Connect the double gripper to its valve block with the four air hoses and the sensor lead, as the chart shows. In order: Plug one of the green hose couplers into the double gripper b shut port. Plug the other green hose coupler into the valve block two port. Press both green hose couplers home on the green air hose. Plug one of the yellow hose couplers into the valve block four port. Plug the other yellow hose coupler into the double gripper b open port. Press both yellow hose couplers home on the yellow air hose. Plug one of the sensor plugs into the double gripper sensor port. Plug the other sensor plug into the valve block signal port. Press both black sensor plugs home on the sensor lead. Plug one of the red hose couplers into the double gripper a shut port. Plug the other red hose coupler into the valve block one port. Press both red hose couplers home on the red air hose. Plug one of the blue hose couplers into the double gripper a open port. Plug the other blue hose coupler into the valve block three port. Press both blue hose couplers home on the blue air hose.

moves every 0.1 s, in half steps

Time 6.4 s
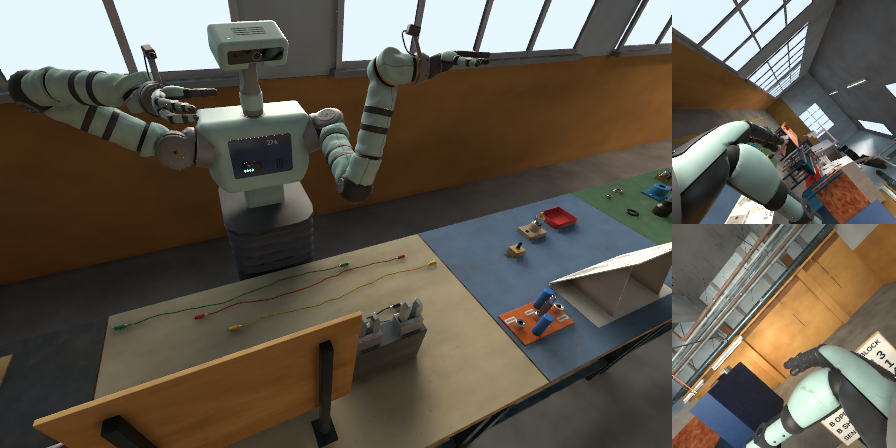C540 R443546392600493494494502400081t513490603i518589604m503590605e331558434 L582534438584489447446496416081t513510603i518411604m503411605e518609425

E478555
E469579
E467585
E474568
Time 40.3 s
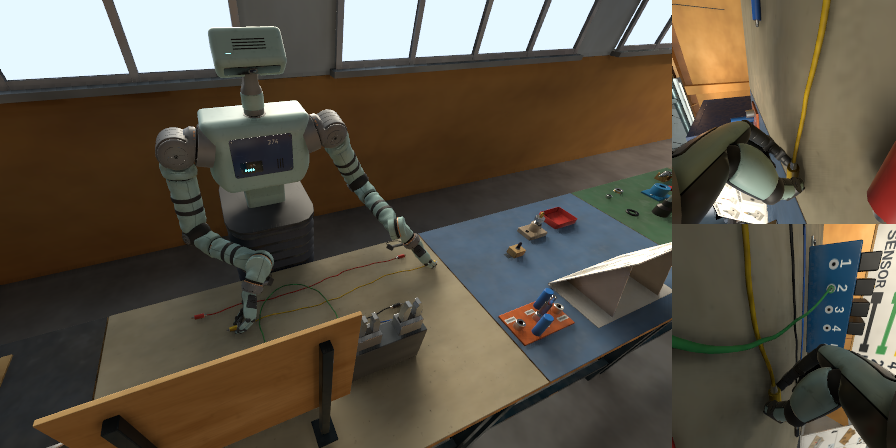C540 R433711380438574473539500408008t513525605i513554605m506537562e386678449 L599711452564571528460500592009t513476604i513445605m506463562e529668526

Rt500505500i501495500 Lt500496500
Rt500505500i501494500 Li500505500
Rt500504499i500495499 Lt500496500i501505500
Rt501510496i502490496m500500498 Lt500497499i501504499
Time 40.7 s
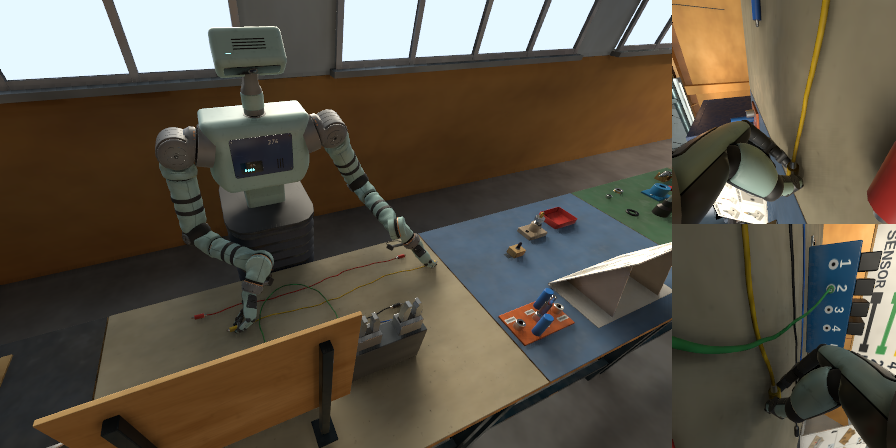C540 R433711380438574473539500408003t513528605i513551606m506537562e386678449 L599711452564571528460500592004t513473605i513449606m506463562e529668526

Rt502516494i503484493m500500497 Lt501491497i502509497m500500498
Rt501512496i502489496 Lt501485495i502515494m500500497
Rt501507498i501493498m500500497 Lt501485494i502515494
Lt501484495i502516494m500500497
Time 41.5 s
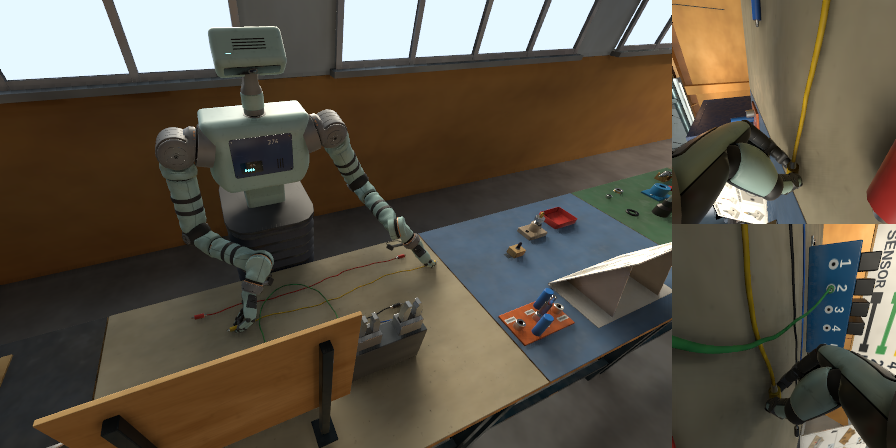C540 R433711380438574473539500408003t513528605i514550606m506537556e386678449 L599711452564571528460500592002t513471604i513450605m506463557e529668526

R507468503 L486466492m500500498
R510448497500492500500e501500492 L470452479498508499500
R509438489500478500500e484498476 L449448462498522499500
R507432479498470499500i501492497m500500499e474494468 L434448451500532500500m500500498
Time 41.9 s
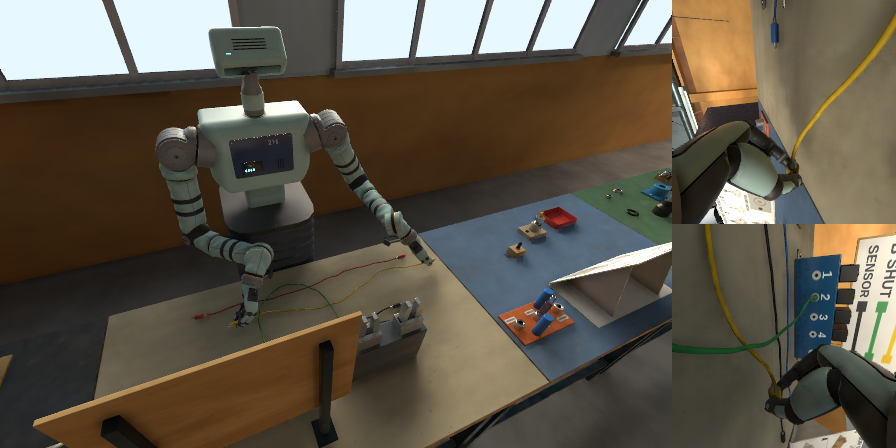C540 R435701379441574469547500412003t513528605i514550606m506537555e385678447 L593703447566571522467501595002t513471604i514450606m506463555e529668527

R506430474498468499500t501509497i501490496m500501498e472492463 L428448444500536500500
R506430474500466500500t501511496i501489496e474490459 L428450443500536500500
R506430474500466500500t502513495i502488495e474488457 L428452444500536500500
R507432473498466499500t502515495i502487495e476486453 L430450443497538501500
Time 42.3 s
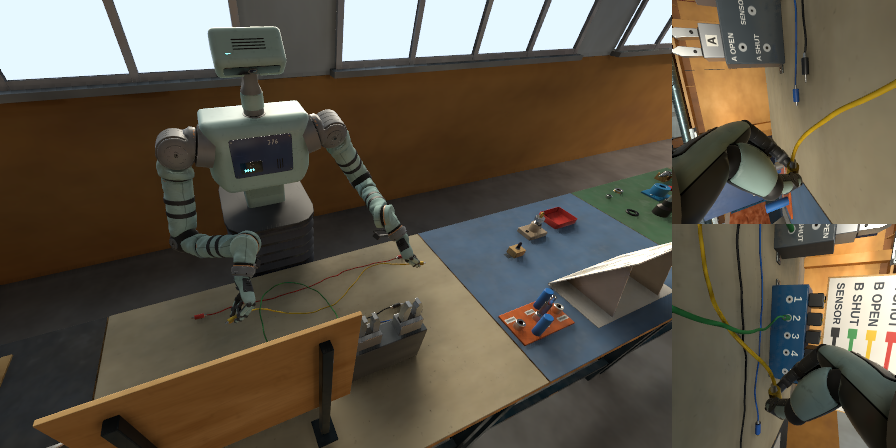C540 R437686373451574454568499427003t513528604i514550605m506538553e379676438 L577692434570571504494500600002t513471604i514450606m506463553e533666527

R507432473499466497500t502516494i502485494e479484452 L430452443497536501500
R507436468501466498500e480480449 L430452443499536502500
R509442463500466500500e480472442 L430450443499536502500
R512454455498468499500e476468438 L429456441499536502500
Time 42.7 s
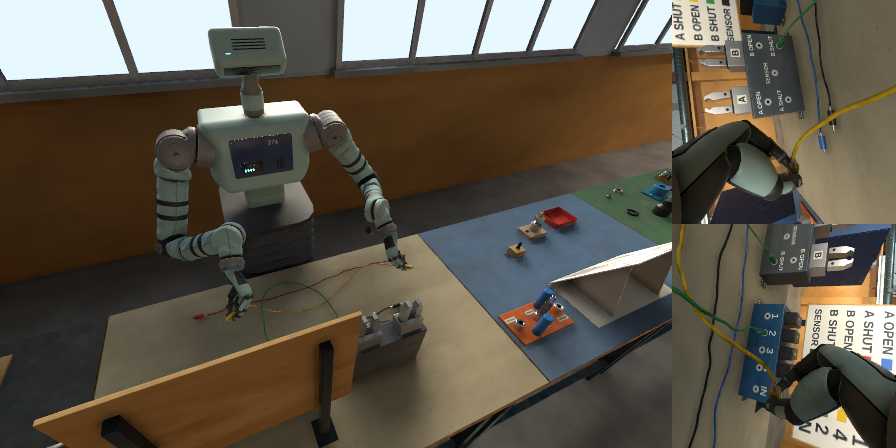C540 R440672365465574443585499447002t513529604i513550605m506538553e375671427 L562682421568572484521501598002t513471604i514450606m506463553e539664521

R515464448499468497500 L431464437500538500500
R517472442501466498500 L432472433498538499500
R521476439500464500500 L434480430497536501500
R518484440498466499500 L435486428499536502500
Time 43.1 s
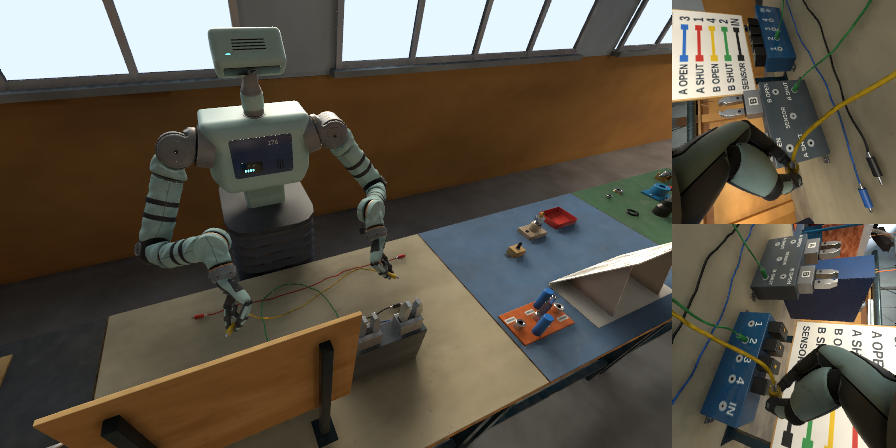C540 R445666352481574435596499471002t513529604i513550605m506538553e370662412 L547676405561571466547502588002t513471604i514450606m506463553e545662509

R516496446499466497500 L435488426499538502500
R510514459501466498500 L435488426499538502500
R505532472501466498500 L433488425499536502500
R501548483499464497500 L433486425497536501500t503485494
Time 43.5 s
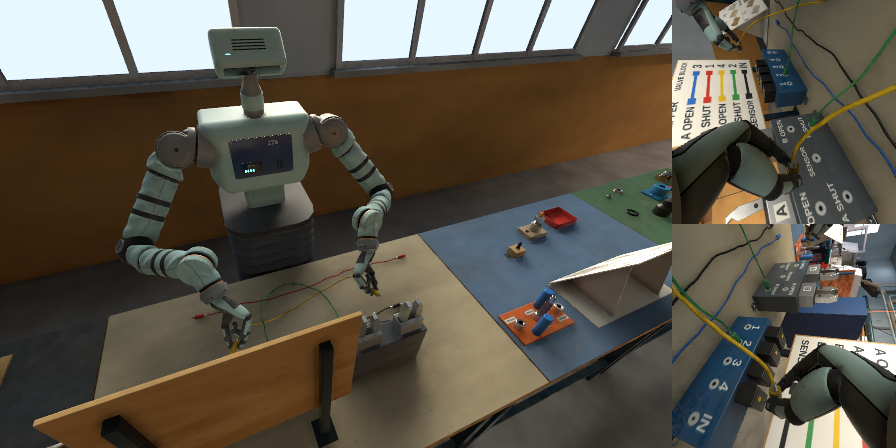C540 R448668343497574433600498493002t513529604i513550605m506538553e364653405 L534674390551571452567502574002t513471604i514450606m506463553e549659492

R496564494499466497500 L435486426497538501500
R496572500501466498500 L440494430499538502500
R495574502501466498500e489488495 L447504435499536502500
R495574502501468498500e498492495 L463522452497534501500
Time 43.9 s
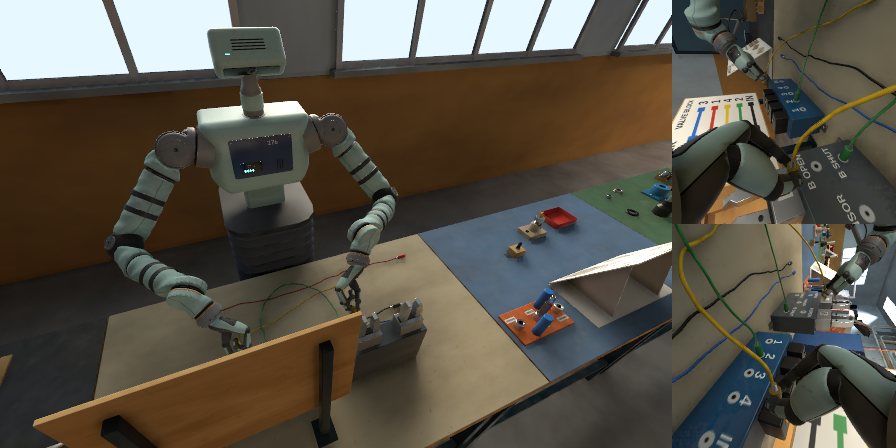C540 R449684341518573435597497523002t513529604i513550605m506538553e359650405 L518674372534571438586502550002t514471604i514450606m506463553e550653476

R496570500500472500500e508496492 L483548478499530502500e499490480
R498560499500480500500 L499558493499520502500
R501548498500490500500t501513496i502487495 L505552498
R503532499t500508498i501492497 L505534498
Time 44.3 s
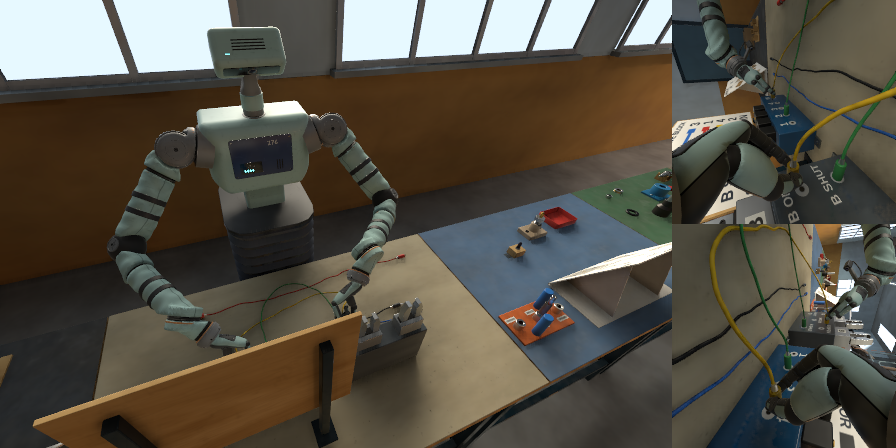C540 R449698340528573438593496537002t513529604i513550605m506538553e362651404 L516686368524571434593503537002t514471604i514450606m506463553e549653473

R500512500t500506498i501493498 L500514500
R499500502
Rt501507498 L499496502
hold
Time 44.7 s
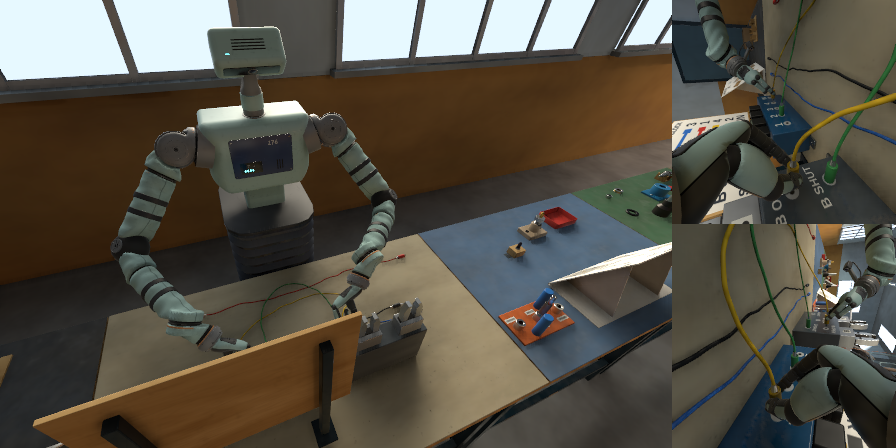C540 R449700340528574438593496537003t513528604i513550605m506538553e363652404 L516688367524571434593503537002t514471604i514450606m506463553e549653473

hold
hold
R503496503 L501498503
hold
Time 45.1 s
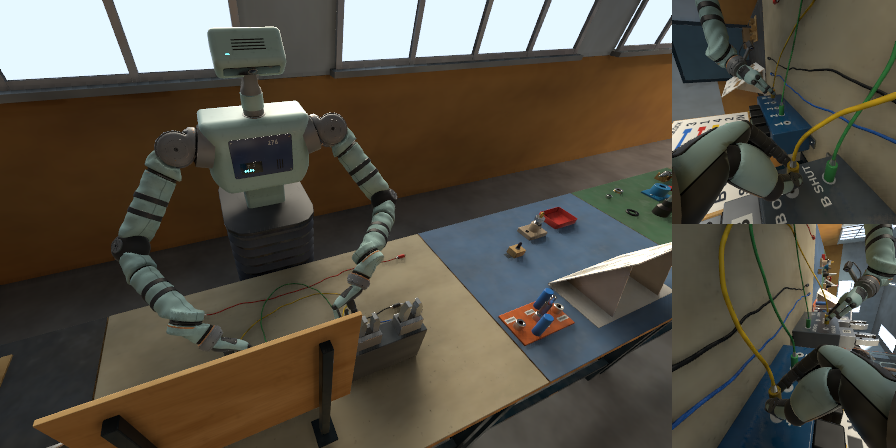C540 R449700340528574438593496537004t513528604i513550605m506538553e363652404 L516688367524571434593503537002t514471604i514450606m506463553e549653473

L500496504
hold
hold
R501496498504498502500 L501496498500504500500
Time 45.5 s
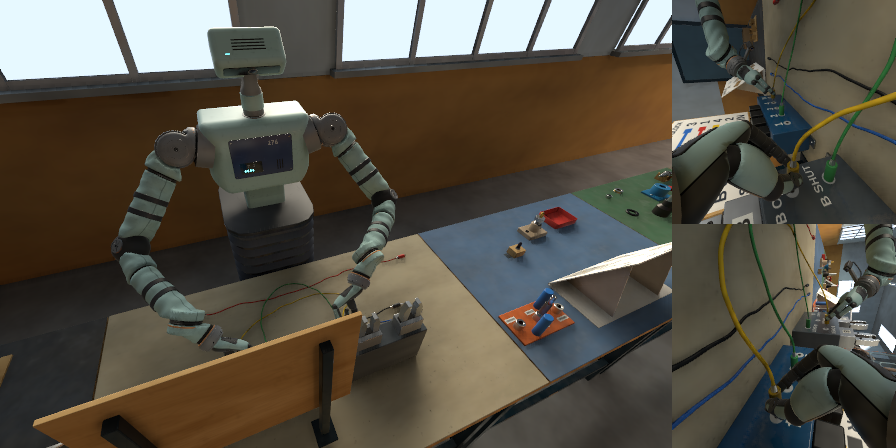C540 R449700340528574439593496538004t513528604i513550605m506538553e363652404 L516688368523571434593503536002t514471604i514450606m506463553e549653473

R500496496509496504500 L504496495500506500500
R500498494 L504496495
R502496494502498501500 L502498496
R502496496 L502496494
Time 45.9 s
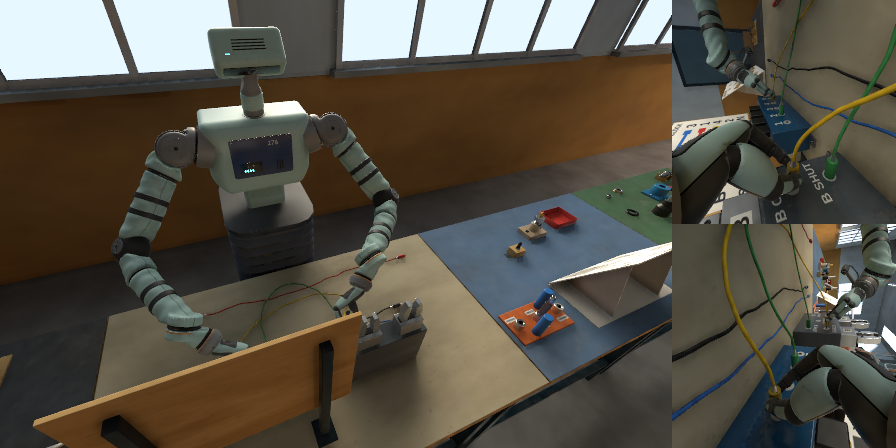C540 R450700339528577442592496540004t513528604i513550605m506538553e365651402 L517688366522571433594503534002t514471604i514450606m506463553e549652472

R502496494 L502496494
R504496495 L502496494
R504496495 L502496494
R503496493 L502498494
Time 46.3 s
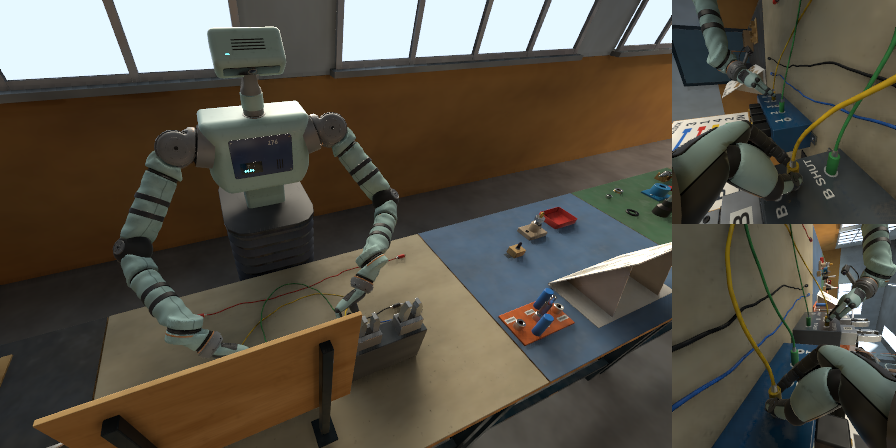C540 R451700337528577442592496539004t513528604i513550605m506538553e367651401 L518688364522571433594503534002t514471604i514450606m506463553e549651470

R503496493 L502498494
L502496496
Rt500508498
Rt500510497i502491497
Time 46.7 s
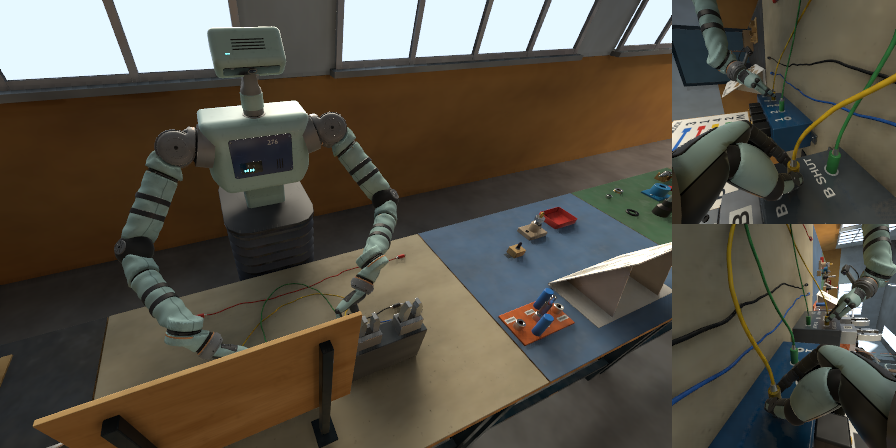C540 R451700336528577442592496540003t514528604i513550605m506538553e368650401 L518688364522571433594503534002t515471604i514450606m506463553e549651469

Rt500511496i502489496
Rt500513496i502487496
R500498500t500510497i501490497 Lt500489496i501513495
R501498498t500503499i500497499 Lt500496499i500504499
Rt500499500i500501500 L503498497t500501500i500499500
Rt500498500i500502500 Lt500501500
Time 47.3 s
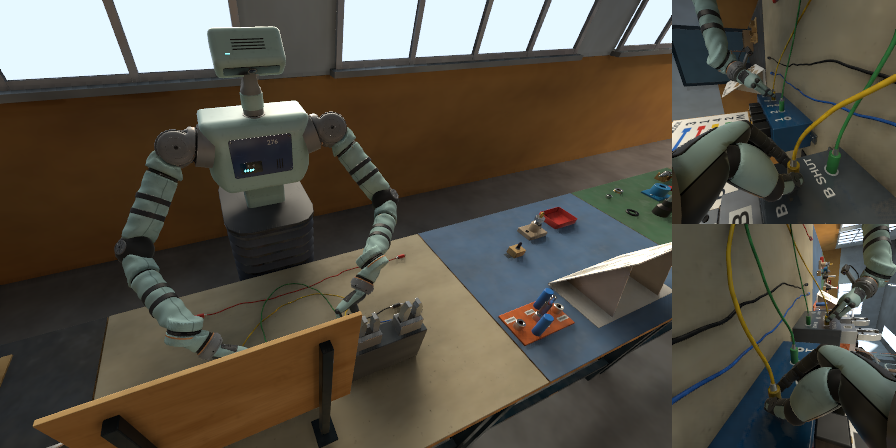C540 R451700336528577442592496540004t514527604i513551605m506538553e368650401 L518688363522571433594503534004t515472604i513449606m506463553e549650469

R501498498t500498500i500502500 Lt500502500i501498500
Rt500497500i500502500 Lt500502500i500498500
Rt500495500i500505500m500500501 L499496502t500506500i500494500m500500501
Rt499496500m500501503 Lt499504500m500501505
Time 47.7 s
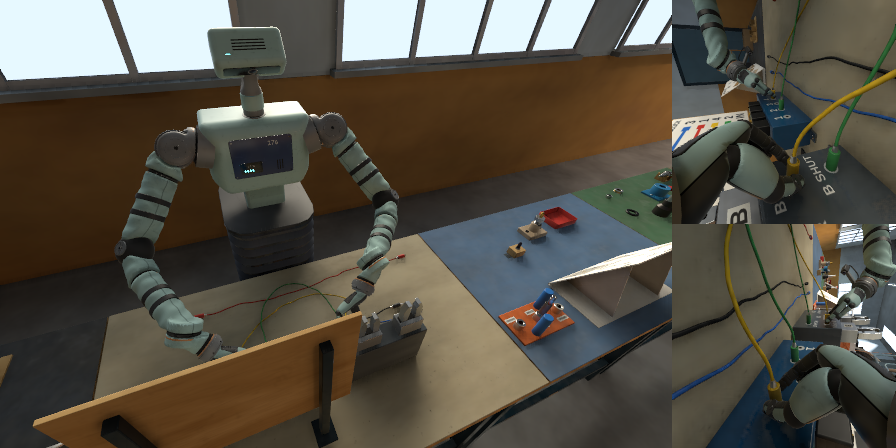C540 R451700335528577442592496539009t514524604i513554606m506538553e369650400 L519688363522571433594503534008t515475604i514446606m506463553e549650469

R500496506m500499505 L498496506t498503500i499497499m500500505
R495498513497502501500m500500505 L495498513500498500500m500500505
R492498520496502500500m500500505 L491498522500496500500t499501500i499500500m499500505
R490498524494502498500i499500500m500499504 L489498526501496498500
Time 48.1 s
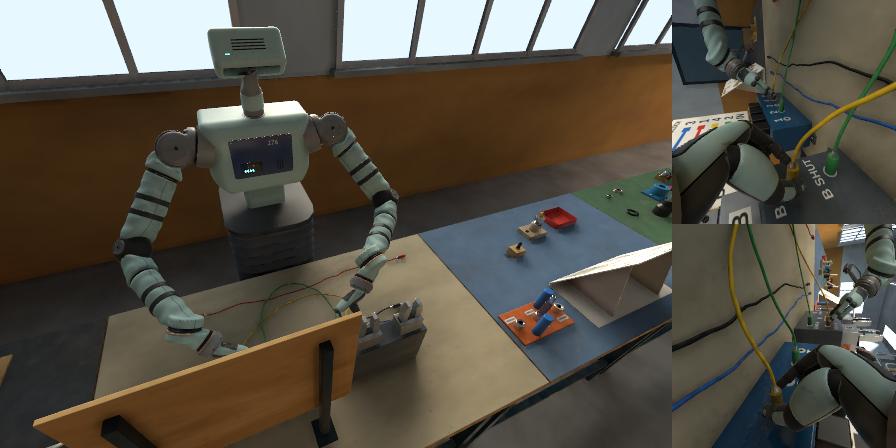C540 R450700338527576441592497539013t513522604i513557606m506538559e366651402 L517688365523571433593503536012t513478604i513443605m506463559e549652471

R489498526494502498500 L490498524501496498500m500500502
R493496517m499499502 L494498515m500500501
Lm500500501
hold
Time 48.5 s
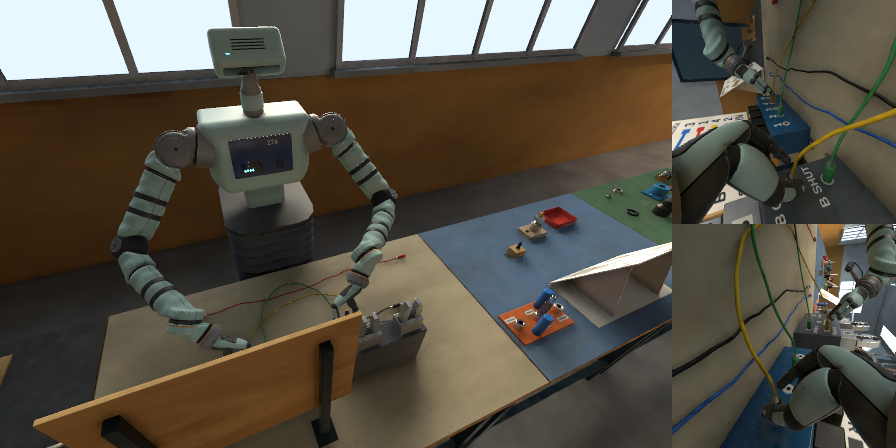C540 R449700341527574439593497538013t513522604i512557606m505537562e363652404 L516688368525571434593502537013t513478604i513442606m505464562e549653473

Rm500500501
Rt499502500i500496500 L501496503502500501500t500498501i500504500
R500496500507500503500t500505500i501494500 L501494503511500505500t499496501i500506500
R501496498517500507500i501494500 L500494500518500508500t499496500i500506500
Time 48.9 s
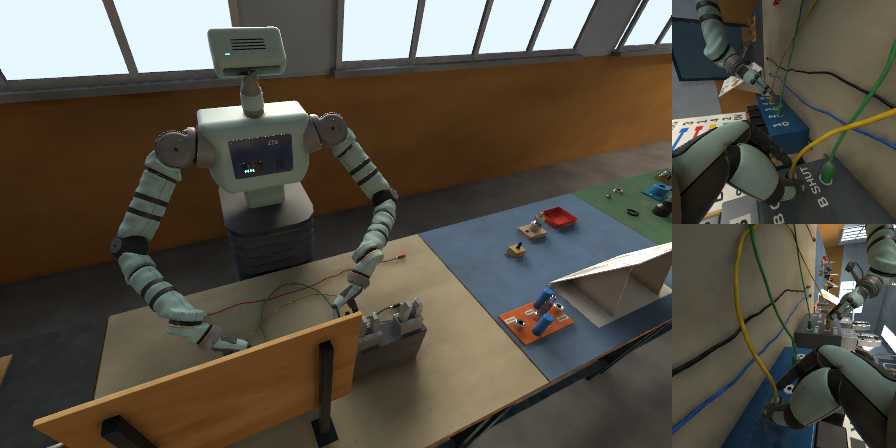C540 R449700341527575439592497538011t513522604i513555606m505537562e363651403 L516688368524573436593502537011t513477605i513444606m505464562e550652472

R503496499518500508500t500504500i501494500 L501496498522500509500t500494500i501506500
R503496499518500508500t500504500i500494500 L503496497522500509500t500494500i501506500
Rt500504500 L503496499515500506500t500495500
R499496502504500502500t500504500 Lt500497499i500504499
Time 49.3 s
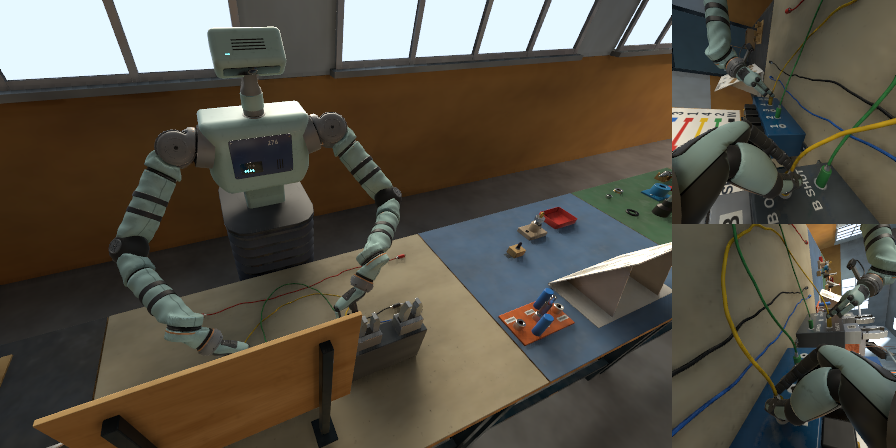C540 R449701340523583450593497538002t513528604i513548606m505537562e366648400 L517688368519583448593502538001t513471605i514451606m505464562e551647467

Rt500501500i501498499 Lt501493497i501508497m500500499
Rt500504499i501493498m500500499 Lt500498500i500502500m500499500
Rt501507498i502489497m500500497 Li500502500
Rt500505499i501492498 Lt500494498i501508497m500500499
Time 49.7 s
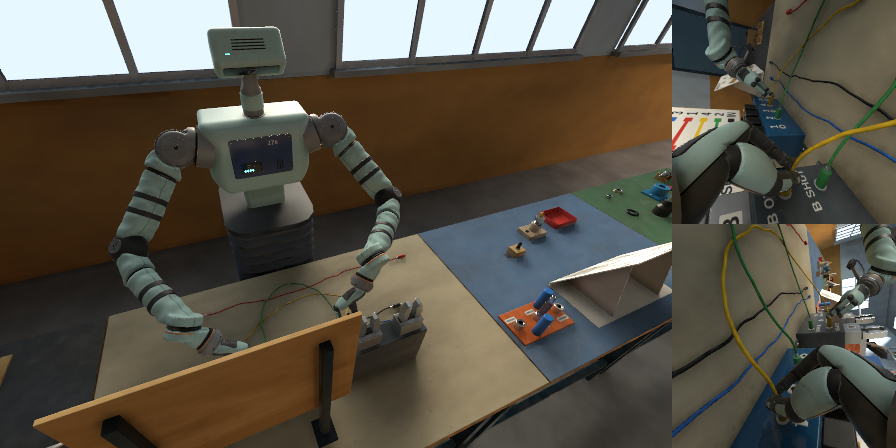C540 R449700340523584450593497538000t513531604i514545606m505537561e366648399 L517688368519584449593502538000t513469605i513452606m505463562e551647467

R502496496m500500497 L501498498t501487495i502515494m500500497
R503496493t500504499m500500497 L502498494t501490497i502512496
R504496491i501494498 L506496492t501492498i502509497m500500497
R503496486 L508494486t500494498i501508497m500500497
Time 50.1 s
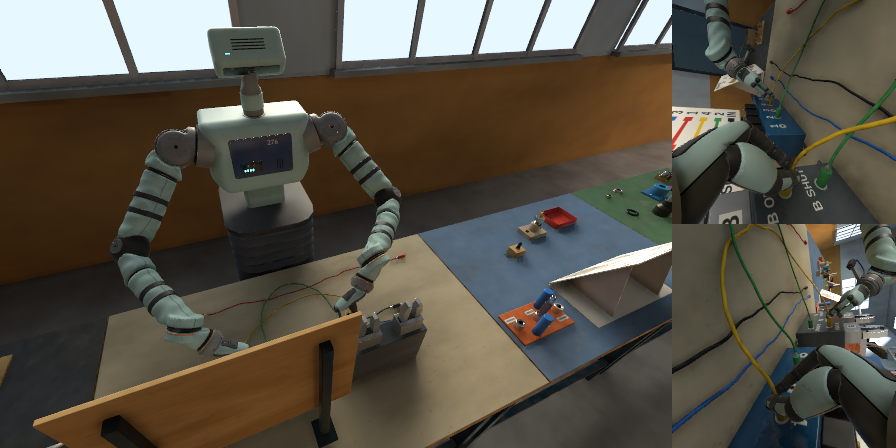C540 R450700340523584451593497538000t514530605i514545606m505537558e368648399 L517688367518584449593503538000t514467604i514453606m505463559e550647466

R506496481 L509496482t499496499i501507498
R507498479t498503499i500495498 L510498480t498497499i500506498m500500498
R508498475t498502499i500496499m500500501 L512498477t498497499i501505499
R509498473 L512500475t497497499i500504499m500500501
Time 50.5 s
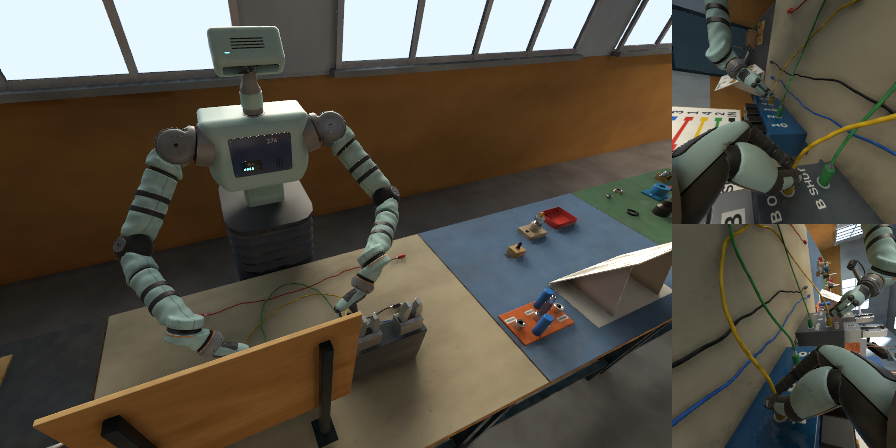C540 R450700339523584451592497538000t516530605i514545606m505537557e370648398 L517687366518584449593503537000t516468605i514453606m505463556e549646464

Rt497502499m500500502 Lt497498499
Ri500496499 L514500477i499503499m500500503
Rm500500502
Rt496502500i499497499
Ri499497499 L513500479m500500501
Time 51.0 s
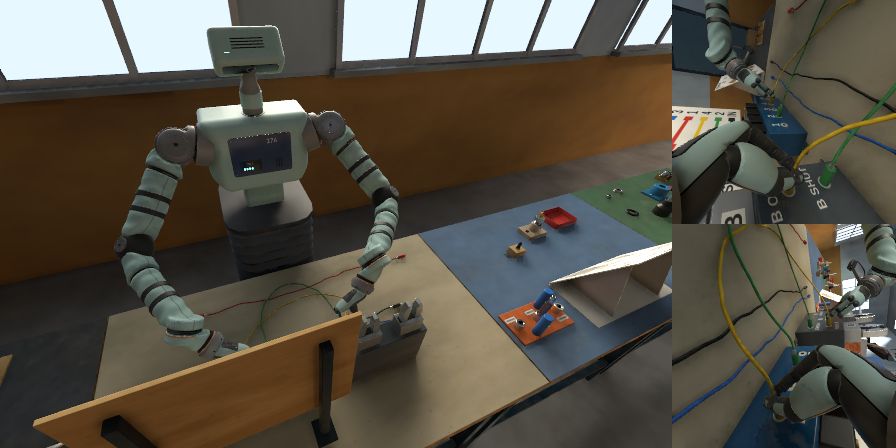C540 R450700339523584451592497538000t516530604i515545606m505537560e371648398 L517687366518584449593503537000t516469605i515453606m505463559e549646463

R502500484t497499500i499500499m500500501 L510500487t496501500i499499500m500500501
R499500493t497495500i499508500m500500502 L506502496t496506500i498493500m500500502
R496500500t497492500i498515501 L503502503t496509500i498490499m500500503
R494500508t497492500i498513499 L498500510t497510500i498489499
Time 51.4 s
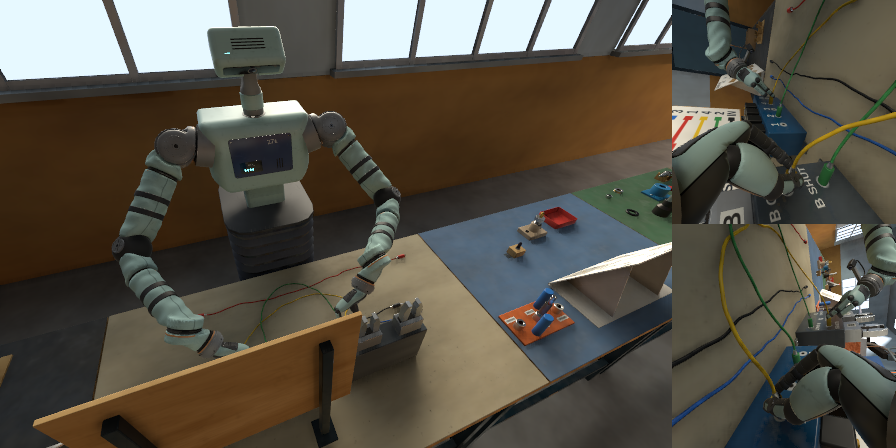C540 R450700339522584451593497538005t514526605i514550606m505537562e368648398 L517688366519584449593502538005t513474605i514450605m505463561e550647465

R495498511i498511498 L495498511t499506500i498490499
R495494511i499503499 L495494511i499495500
R495488511t500499500i500500499 L497488512i500499500
R495482511i500498500 L497482512
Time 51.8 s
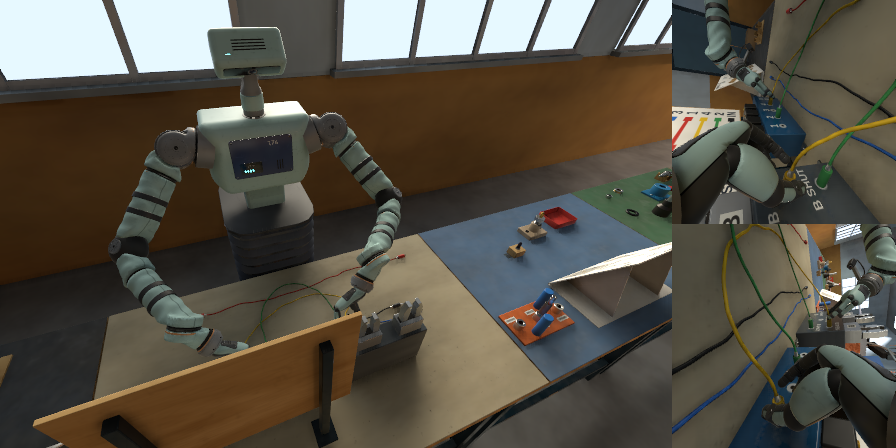C540 R449700340522584450593497537015t513521605i513559605m505537562e366648399 L517687368519584449593502538015t512479605i512440605m505463563e551647467

R497470512 L495470513i500502500
R494458515500502500500 L494460515500498500500
R490456524497514501500 L489458521501486498500
R486460535497528503500 L485460531500474496500
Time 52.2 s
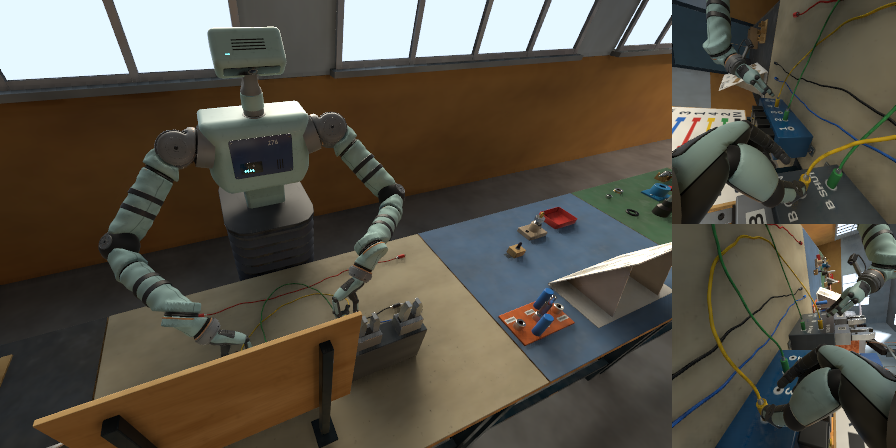C540 R447692344520583448594498533014t513520605i513558605m505537562e360645400 L515680371522584450591502542015t512480605i512442605m505463563e554645469

R479466535497532503500 L491466537498468495500
R475472524496534500500 L501476535497466497500
R464484509495536502500 L516492530499464497500
R454494496497536503500 L529506525500466496500
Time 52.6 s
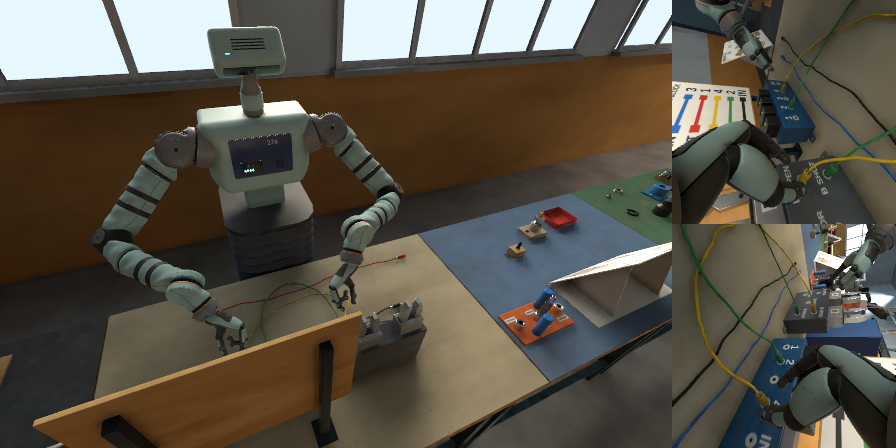C540 R441687348504582443600501507014t513520605i513558605m505537562e353646405 L516676379537582456577500564015t512480605i512442605m505463563e553649474

R450502490497534503500 L536514523498466495500
R448504489495534502500 L540514525498466495500
R447502491494536504500 L541516527498466495500
R447502491494536504500 L541516527498466495500
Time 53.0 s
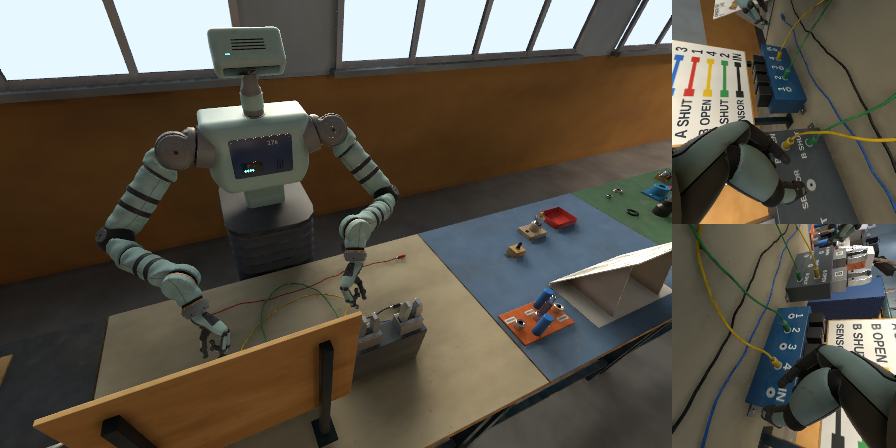C540 R429688346486580442598502480014t513520605i513558605m505537562e349651412 L525679384549580467558498582015t512480605i512442605m505463563e551654481

R447502491495534502500 L541516526500466494500
R448504489494536504500 L540518525500466494500
R448504489494536504500 L540518525498466495500
R448504489497534503500 L542518524498466495500
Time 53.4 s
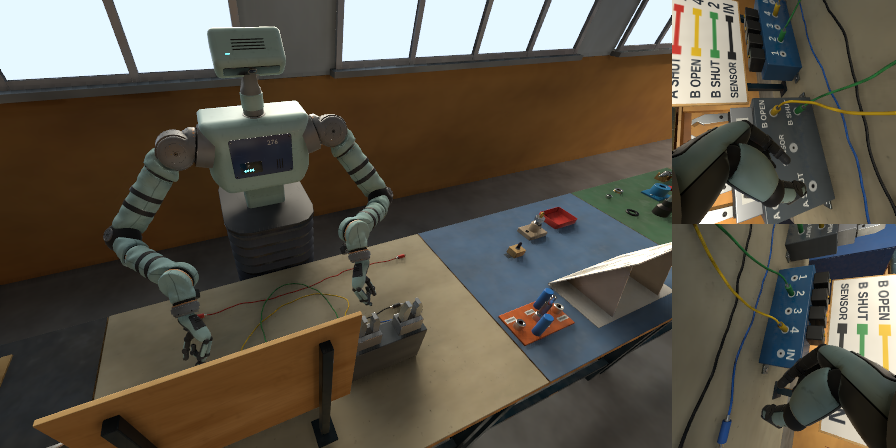C540 R416689343469577445589503455014t513520605i513558605m505537562e349656419 L535683390559578480534498594015t512480605i512442605m505463563e547659486

R450504490497534503500 L542518524500466494500
R448502489494536504500 L541518526500466494500
R448504489494536504500 L540518525498466495500
R448506489496534505500 L540518523498466495500
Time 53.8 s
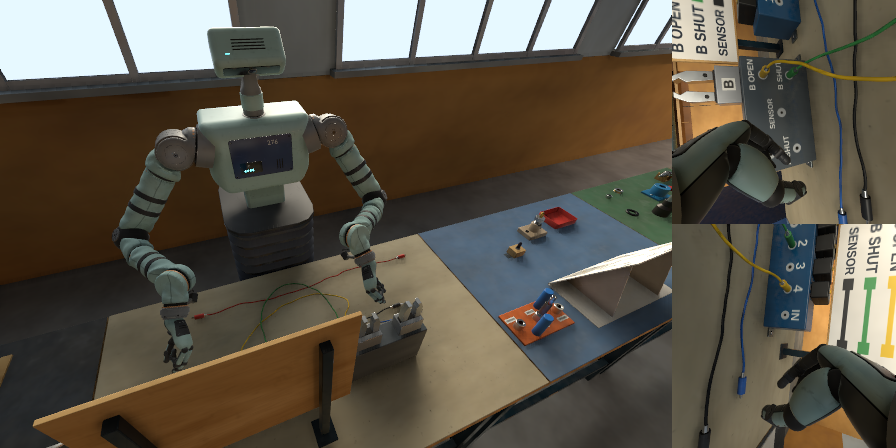C540 R405690341456576451576502435014t513520605i513558605m505537562e351660424 L543687395565576494512497599015t512480605i512442605m505463563e542664489

R452510491496534505500 L538522522500466494500
R456516491496536505500 L537526522500466494500
R461526490497536503500 L530532517498466495500
R467534491495534502500 L527538513498466495500
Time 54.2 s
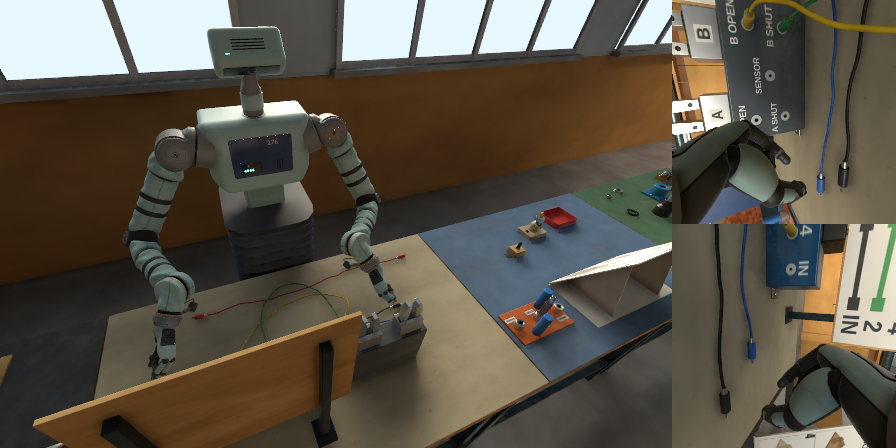C540 R394693339443573463556502417014t513520605i513558605m505537562e356665427 L552693400567574511485498599015t512480605i512442605m505463563e536668489

R471540492496534505500 L525542512500466494500
R474540494496532505500 L521540513500468496500
R486526498497520503500 L510524508499482497500
L503508503
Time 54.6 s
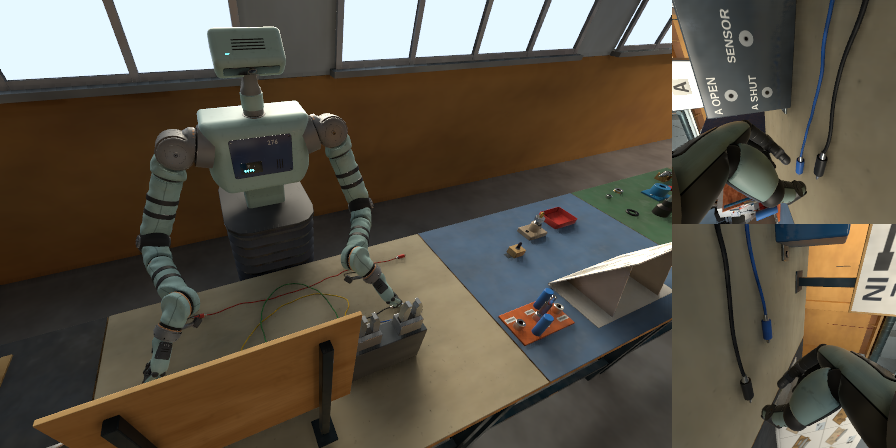C540 R387702337433571476534500406014t513520605i513558605m505537562e363668427 L557702403564572527462500592015t512480605i512442605m505463563e530670486

hold
L499496502500500500500
hold
hold
